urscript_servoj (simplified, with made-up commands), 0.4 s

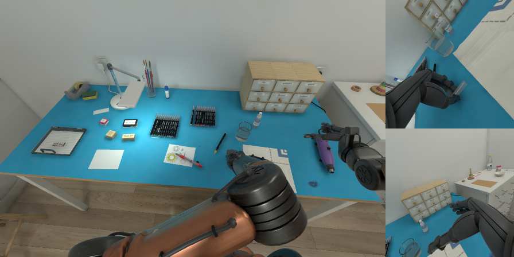R joints 43 3 2 132 -52 -31 88, 444 -382 1032, 69 52 -50, 57 -82 -5, 81, tips 13 -10 103, 18 89 104, 3 90 105, -11 90 102. L joints -72 83 -42 100 6 -1 52, 452 -148 763, 0 0 -100, -100 1 0, 7, tips 13 -28 105, 20 -48 105, 5 -46 106, -8 -34 52. Torso joints 73. Camera 57 6 1459, 65 5 -76, 8 -100 0
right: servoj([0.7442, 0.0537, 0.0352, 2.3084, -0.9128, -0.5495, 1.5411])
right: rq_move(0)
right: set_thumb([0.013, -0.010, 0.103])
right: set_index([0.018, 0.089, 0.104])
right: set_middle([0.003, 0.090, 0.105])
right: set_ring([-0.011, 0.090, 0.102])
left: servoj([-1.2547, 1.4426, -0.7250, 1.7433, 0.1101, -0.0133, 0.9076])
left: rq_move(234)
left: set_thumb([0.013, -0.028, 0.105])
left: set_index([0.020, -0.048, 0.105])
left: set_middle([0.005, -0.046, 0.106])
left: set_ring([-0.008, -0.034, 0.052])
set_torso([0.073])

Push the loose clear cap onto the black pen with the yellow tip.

left: servoj([-1.2630, 1.4138, -0.7317, 1.7579, 0.1044, -0.0008, 0.8993])
left: rq_move(255)
left: set_thumb([0.013, -0.039, 0.102])
left: set_index([0.019, -0.044, 0.104])
left: set_middle([0.005, -0.041, 0.103])
left: set_ring([-0.008, -0.034, 0.050])
